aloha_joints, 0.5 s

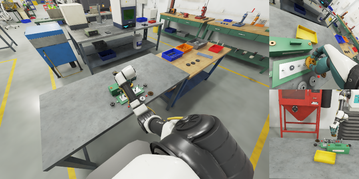R joints 27 9 90 -14 -88 35, 548 -351 159, 0 0 -100, 76 -65 0, 19, tips 15 29 124, 24 63 125, 6 63 125, -10 43 56, -22 42 51. Torso joints 457. Base. Head -36 47. Camera 56 -52 708, 55 -39 -74, -58 -81 0
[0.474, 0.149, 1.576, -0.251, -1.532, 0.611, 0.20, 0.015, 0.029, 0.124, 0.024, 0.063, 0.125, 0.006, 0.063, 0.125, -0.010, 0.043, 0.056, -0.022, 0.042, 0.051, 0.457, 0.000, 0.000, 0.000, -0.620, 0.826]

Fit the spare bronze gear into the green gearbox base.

[0.383, 0.218, 1.591, 0.008, -1.358, 0.320, 0.04, 0.016, 0.042, 0.120, 0.023, 0.057, 0.123, 0.006, 0.056, 0.121, -0.010, 0.043, 0.056, -0.021, 0.041, 0.051, 0.457, 0.000, 0.000, 0.000, -0.619, 0.826]
